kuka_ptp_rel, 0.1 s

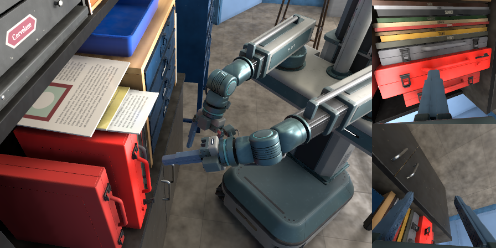R joints -11 8 8 0 -71 0, 537 -80 709, 32 6 -95, -18 98 0, 80. L joints -3 34 60 60 -46 21, 703 -12 850, 67 -66 -35, -25 25 -94, 0. Torso joints 445. Camera 955 387 1418, -44 -58 -69, -80 60 1

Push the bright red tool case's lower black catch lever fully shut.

L: PTP_REL {A1 0.01, A2 -0.2, A3 -0.2, A4 -0.05, A5 -0.02, A6 0.04}
SET_torso({t1 -10.1})
